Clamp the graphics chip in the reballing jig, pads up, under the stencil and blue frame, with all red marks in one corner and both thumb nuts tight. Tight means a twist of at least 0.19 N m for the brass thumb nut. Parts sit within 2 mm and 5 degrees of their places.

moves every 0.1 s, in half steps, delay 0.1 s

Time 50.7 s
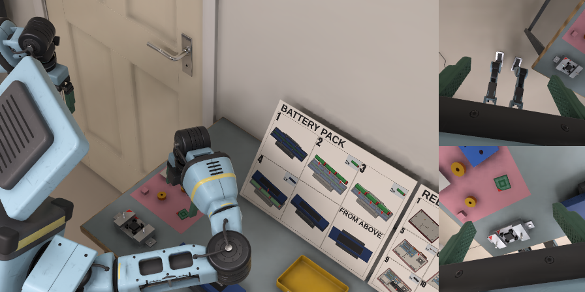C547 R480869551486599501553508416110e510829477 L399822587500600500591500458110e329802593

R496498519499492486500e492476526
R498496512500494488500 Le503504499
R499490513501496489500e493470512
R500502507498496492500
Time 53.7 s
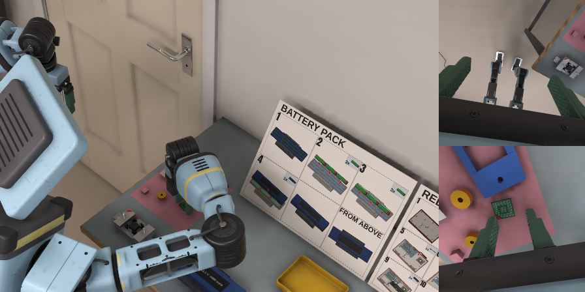C547 R481892562499600499559500419040e507830490 L399822587500600499591500458110e329802593

R502510508
R501510503
R500510500
hold
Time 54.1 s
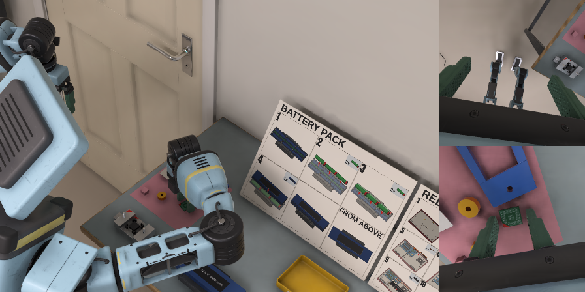C547 R482894565499600499559500419040e507831492 L399822587500600499591500458110e329802593

R500502500
hold
hold
R497502501
R497504501
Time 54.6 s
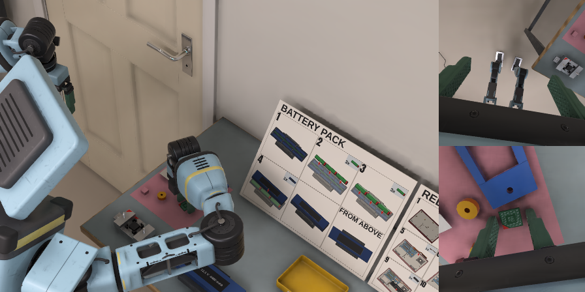C547 R482895565499600499559500419040e507832492 L399822587500600499591500458110e329802593

hold
hold
R500500500500498500496
hold
R500500500500500500496
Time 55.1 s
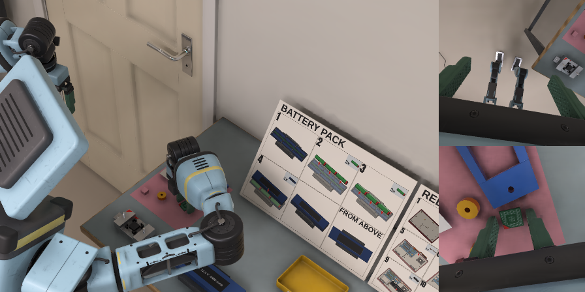C547 R482895565499600500559500419036e507832492 L399822587500600499591500458110e329802593

hold
R500500500500500500496
hold
R500500500500500500496
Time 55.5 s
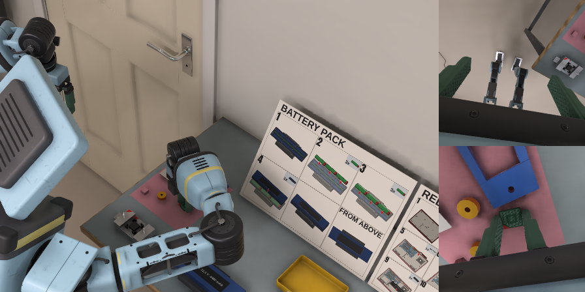C547 R482895565499600500559500419029e507832492 L399822587500600499591500458110e329802593

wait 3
R500486500e501504498
R500470500
R500464500
R500464500
